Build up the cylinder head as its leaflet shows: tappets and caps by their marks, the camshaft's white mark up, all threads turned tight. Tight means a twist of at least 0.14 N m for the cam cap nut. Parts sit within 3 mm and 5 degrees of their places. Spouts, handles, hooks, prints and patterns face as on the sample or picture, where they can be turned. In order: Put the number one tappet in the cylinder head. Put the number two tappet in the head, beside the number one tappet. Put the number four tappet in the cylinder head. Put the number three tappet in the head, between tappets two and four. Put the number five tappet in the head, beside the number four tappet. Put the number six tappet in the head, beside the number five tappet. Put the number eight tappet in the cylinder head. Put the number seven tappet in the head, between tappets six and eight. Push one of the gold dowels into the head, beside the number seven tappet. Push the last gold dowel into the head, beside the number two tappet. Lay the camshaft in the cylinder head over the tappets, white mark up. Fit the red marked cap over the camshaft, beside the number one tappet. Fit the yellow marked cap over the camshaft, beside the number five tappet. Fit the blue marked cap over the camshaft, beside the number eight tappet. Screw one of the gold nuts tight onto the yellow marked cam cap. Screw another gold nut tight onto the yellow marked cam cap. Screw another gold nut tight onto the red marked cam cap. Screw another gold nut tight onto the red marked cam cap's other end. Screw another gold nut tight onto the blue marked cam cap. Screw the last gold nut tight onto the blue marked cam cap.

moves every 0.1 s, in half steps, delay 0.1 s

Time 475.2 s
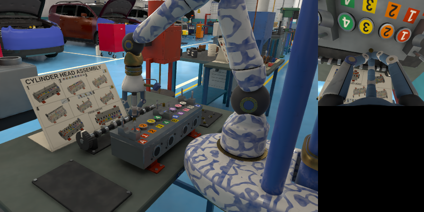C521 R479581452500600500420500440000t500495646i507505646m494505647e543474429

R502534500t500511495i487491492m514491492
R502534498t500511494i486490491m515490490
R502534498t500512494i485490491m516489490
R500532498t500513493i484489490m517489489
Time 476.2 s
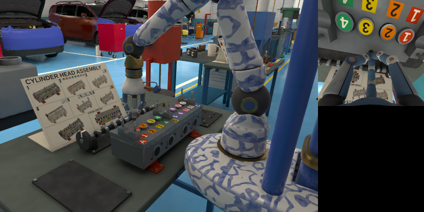C521 R479584452499600500420499440000t500496646i507505646m494505646e542474430

R500438498t500506495i489492491m511492491
R502406500502498500500t500485500i509504499m491503499
R500400500509496495500t500473500i523512500m477512500
R496404500517492488500t500473501i523514502m476513502
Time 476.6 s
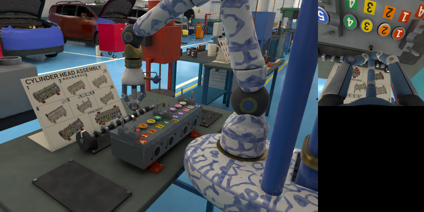C521 R479572452500600500420500440000t500492646i507504645m493504645e548472428

R484418516520488484500m482510501
R470440536524488479500t500493500
R460492553524488479500m497502500
R454542557524488479500e413532514
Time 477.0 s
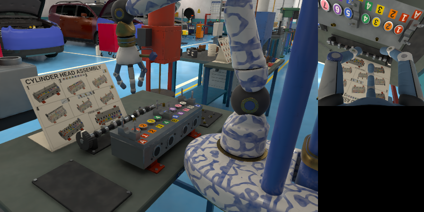C521 R476555456510598514426517435052t500466647i529517647m471517646e546473426

R454568559524488479500
R454576557524488479500
R456578557524488479500
R456580555524488479500
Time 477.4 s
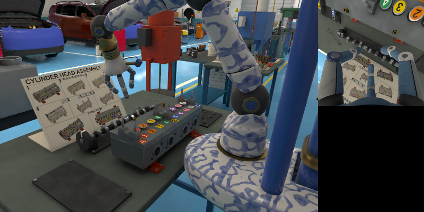C521 R467566468523592531436538434054t500465647i530518647m470518647e528481430

R459584549522488479500
R467586544522488479500
R475584531520490480500
R484578518518492482500
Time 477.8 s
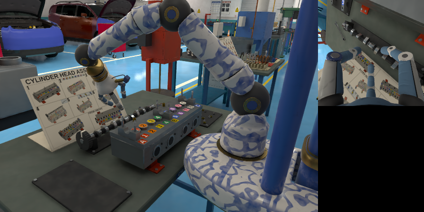C521 R459583479534582547449557436054t500465647i530518647m470518647e509496432

R493564507513494489500
R498550502509494493500
R500526500
hold
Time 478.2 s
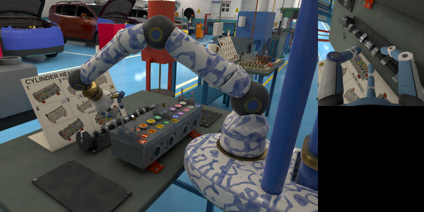C521 R457597482539573556458568440054t500465647i530518647m470518647e500507430

R500500500500500500500
hold
hold
R504524500
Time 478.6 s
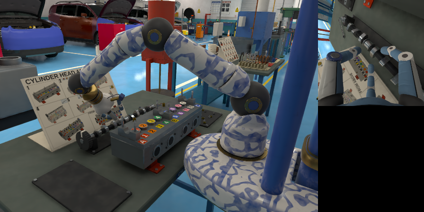C521 R457598482540572556459569440054t500465647i530518647m470518647e500508430

R506546501
R502550502
R502540500
R500522500
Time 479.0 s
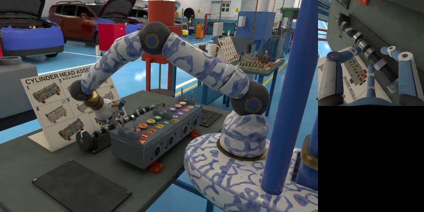C521 R458605482540572556459569441054t500465647i530518647m470518647e498512430

hold
R500500500
Ri497498500m503498500
Ri495497500m505497500
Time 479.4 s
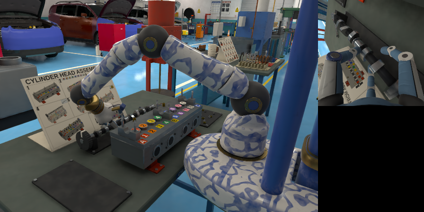C521 R458608482540572556459569440054t500465647i530518647m470518647e497513430

hold
Ri495497500m505497500
Ri495497500m505497500
Ri495497500m505497500
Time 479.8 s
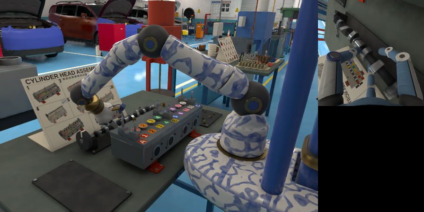C521 R458608482540572556459569440046t500465647i524514647m475514647e497513430

Ri495497500m505497500
Ri495497500m505497500
Ri495497500m505497500
Ri495497500m505497500
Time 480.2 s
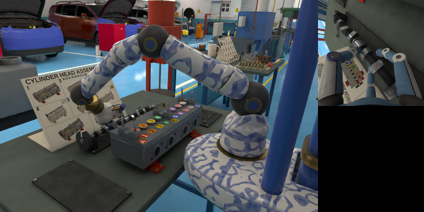C521 R458608482540572556459569440037t500465647i518511647m481511647e497513430

Ri495497500m505497500
Ri495497500m505497500
Ri495497500m501500500
Rt500501500i498499499m503499499
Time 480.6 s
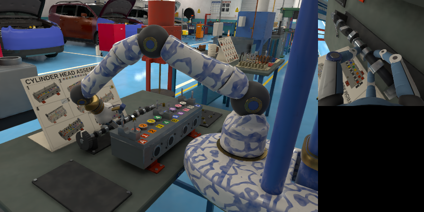C521 R458608482540572556459569440030t500465647i513508648m485509648e497513430

Rt500517494i480488486m521488486
Rt500530487i468481472m534480472
Rt500532485i466480469m535479469
Rt500531486i467480470
Ri467479470m533478470
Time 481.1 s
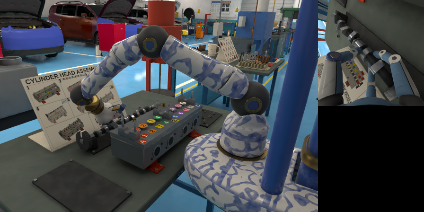C521 R458608482540572557459570441026t500467646i511508646m488509646e496514430

hold
Rt500528488
hold
hold
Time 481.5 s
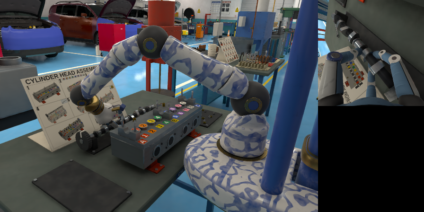C521 R458609482540572557459569441024t500469645i511507646m488508646e496514430

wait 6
R500494500
hold
Rt500529487i466479468m534476467
Rt500533484i463477462m537474461
Rt500536480i460475456m540473455
Rt500537479i459474453m541472452
R500490498
R500484498
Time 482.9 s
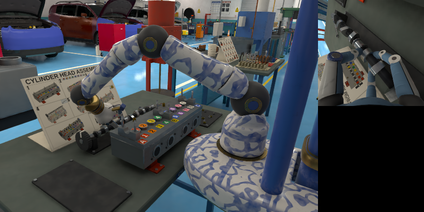C521 R458608482540572556459569440023t500470645i510508646m488509646e497513430

R500478498
R500472498i460474453m542473453
R500468498
R497458494
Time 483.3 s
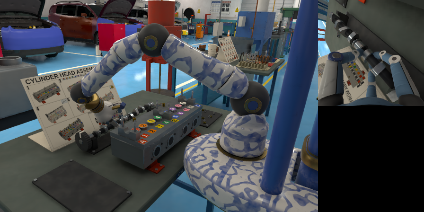C521 R458606482540572556459569440022t500473644i510509646m488510646e497512430

R499460494
R500468496
R502480498
hold
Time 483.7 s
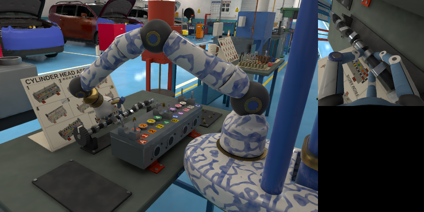C521 R458601482540572557459569440022t500474643i509510646m488511646e499509430

hold
hold
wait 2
R502492498
hold
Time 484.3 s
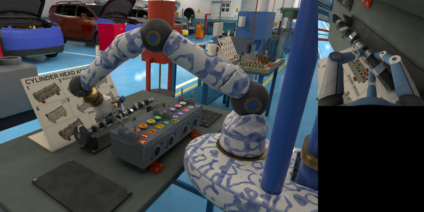C521 R458600482540572557459569441022t500474643i509510646m488511646e499509430

hold
hold
R500482496
R500472496
R502464498498500502500
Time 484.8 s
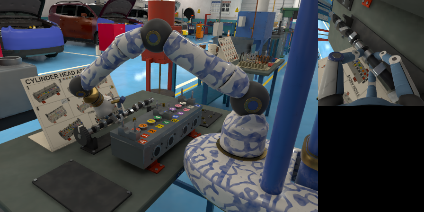C521 R458600482540572557459569441022t500474643i509511646m488511646e499509430

R502458498
R502450498496500502500
R502442498
R504436498498500502500
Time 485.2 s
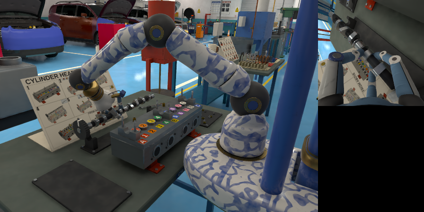C521 R458594482539573556459568440022t500474643i509511646m488511647e502505430

R506430495498500502500
R511422491496500502500
R519418486
R532422478498500502500
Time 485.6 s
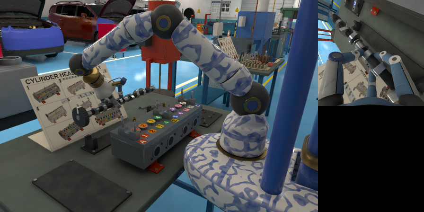C521 R459581482538575554458567438022t500474643i509511646m488511647e507498430

R541430471
R550440464
R558452457
R561468455
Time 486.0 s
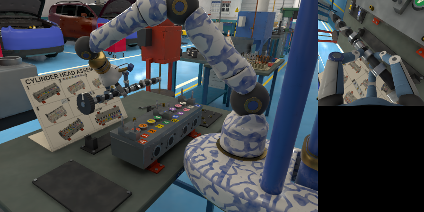C521 R467568476538575554457566438022t500474643i509511646m488511647e518487427

R563478453
R565484453
R565488453
R565490451
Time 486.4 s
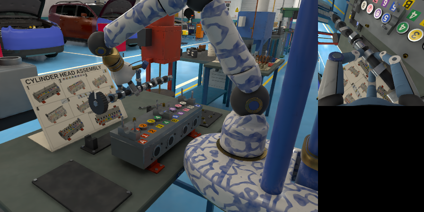C521 R481564467537575554457566438022t500474643i509511646m488511647e530479423

R561490453
R557490455
R552496460
R537512472
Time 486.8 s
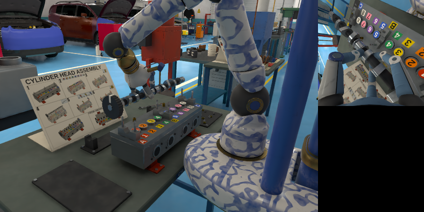C521 R494564458537575554457566438022t500474643i509511646m488511647e541474420

R520528482
R505536491
R500532496
R500526498
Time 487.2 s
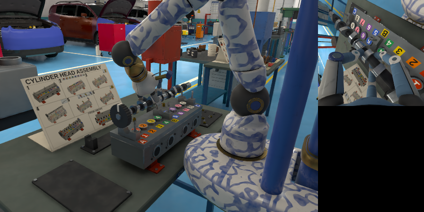C521 R499570454538575554458566438022t500474643i509511646m488511647e541473419

R500522496
R500516496
R500508496
hold
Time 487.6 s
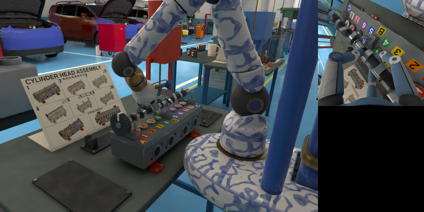C521 R499577454538575554458566438022t500474643i509511646m488511647e537475419

hold
R500490498
hold
R500492498
R502498500500498502500
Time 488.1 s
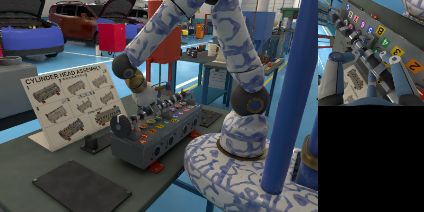C521 R499578454538575554457566438022t500474643i509511646m488511647e536476419

R502506500
R500510500
R498508498500500500500
R500502498
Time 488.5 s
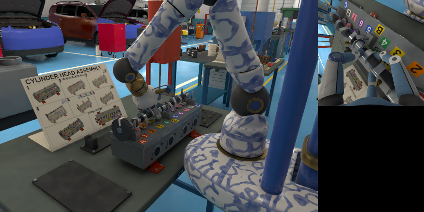C521 R500581455538575555458566438022t500474643i509511646m488511647e535476419

hold
hold
hold
R500498500t500518492i476483481m526482480
Rt500501500i499500500m501500500
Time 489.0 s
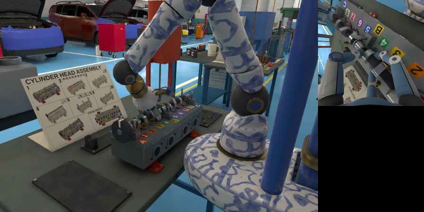C521 R500582455538575555458567438022t500474643i509511646m488511647e534477419

Rt500499500i501500500m499500500
Rt500498500i500500499m499500500
Rt500497500i500499499m499500499
Rt500497500i499500499m500501499
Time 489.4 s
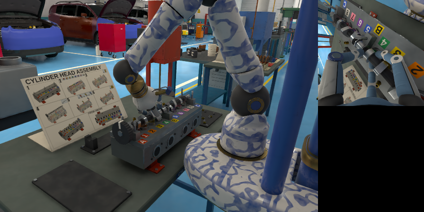C521 R500582455538575555458566438029t500472643i514513647m485512648e534477419

Rt500494502i505502499m494503499
Rt500494502i513504498m488504498
Rt500496502i514503498
Rt500499502i509501500m494501500
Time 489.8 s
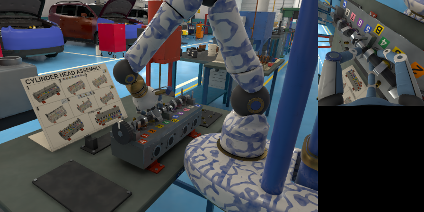C521 R500582455538575555458566438043t500466645i522515646m477515646e534477419

Rt500502501i503500501
Rt500503501i499499501m500499501
Rt500504500
hold
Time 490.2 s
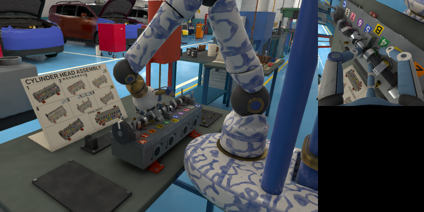C521 R500582455538575555458566438046t500468647i527515646m473516647e534477419

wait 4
R498500500
hold
hold
hold
R500474502496500502500i501500500
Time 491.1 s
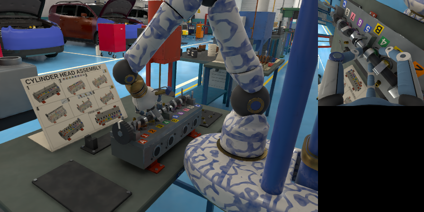C521 R500582455538575555458566438045t500470647i526515646m474515647e534477419

R500446500492500505500t500499500
R493430489485500508500
R481430472477502513500
R464448452473502515500
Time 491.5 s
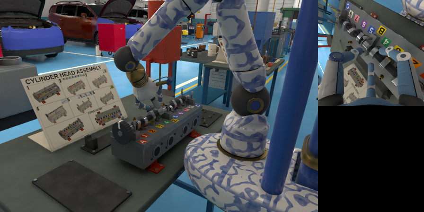C521 R499573454535579550456561434046t500469647i527515646m474515647e542473420

R450468433473502515500
R441482424473502513500
R441488422471502513500
R441492422472502515500
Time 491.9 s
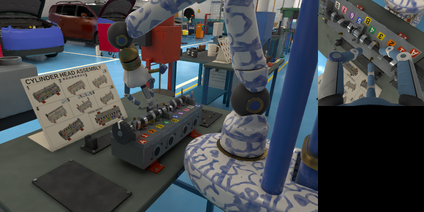C521 R489565440526591533449542425046t500469647i527515646m473515647e546472419

R441494422472502515500
R441500422470502515500
R445506426472500515500
R464528450475500515500
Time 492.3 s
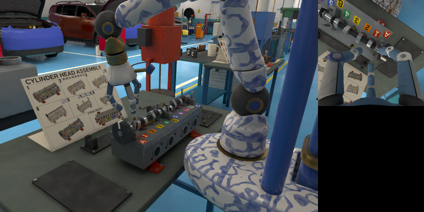C521 R476564423516598513445520419046t500469647i527515646m473515647e542473419

R483550474477502513500
R497554492481502510500
R502546500489502505500t500503500i498499500m503498500
R504528500494500503500t500508500i493496500m508496500
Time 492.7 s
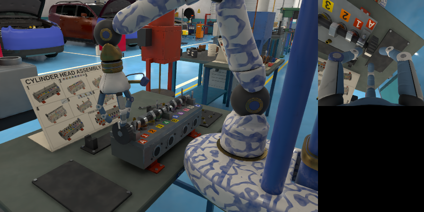C521 R471572416508600497443502418046t500469647i527515646m473515647e540474420

R502512500t500512500i490495500m511494500
Rt500512500i490495500m510494500
Rt500502499i497499499m503498498
Rt500506496i493496496m507496495
